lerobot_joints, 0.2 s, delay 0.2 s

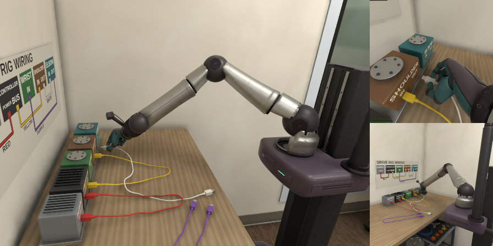R joints 39 67 33 70 74 -42 -32, 722 -314 859, 54 -1 -84, 3 -100 3, 4, tips 18 33 107, 18 59 109, 7 44 64, -10 41 58, -21 38 54. Torso joints 681. Base. Camera 651 678 1380, -24 -90 -37, -97 23 7
{"j1.pos": 39.0, "j2.pos": 67.3, "j3.pos": 33.1, "j4.pos": 70.2, "j5.pos": 74.0, "j6.pos": -41.8, "j7.pos": -31.8, "grip.pos": 4, "thumb_x.pos": 17.9, "thumb_y.pos": 33.1, "thumb_z.pos": 106.6, "index_x.pos": 18.5, "index_y.pos": 59.3, "index_z.pos": 109.0, "middle_x.pos": 6.7, "middle_y.pos": 44.0, "middle_z.pos": 64.3, "ring_x.pos": -9.6, "ring_y.pos": 40.6, "ring_z.pos": 57.8, "little_x.pos": -20.7, "little_y.pos": 38.3, "little_z.pos": 54.0, "t1.pos": 681.5, "forward.pos": 0.0, "left.pos": 0.0, "turn_left.pos": 0.0}

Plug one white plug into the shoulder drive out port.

{"j1.pos": 38.2, "j2.pos": 68.6, "j3.pos": 32.7, "j4.pos": 68.3, "j5.pos": 73.3, "j6.pos": -41.3, "j7.pos": -31.9, "grip.pos": 0, "thumb_x.pos": 20.8, "thumb_y.pos": 55.7, "thumb_z.pos": 91.6, "index_x.pos": 24.1, "index_y.pos": 36.5, "index_z.pos": 92.2, "middle_x.pos": 6.7, "middle_y.pos": 44.0, "middle_z.pos": 64.2, "ring_x.pos": -9.7, "ring_y.pos": 40.8, "ring_z.pos": 57.4, "little_x.pos": -20.1, "little_y.pos": 38.2, "little_z.pos": 54.4, "t1.pos": 681.5, "forward.pos": 0.1, "left.pos": 0.0, "turn_left.pos": 0.0}
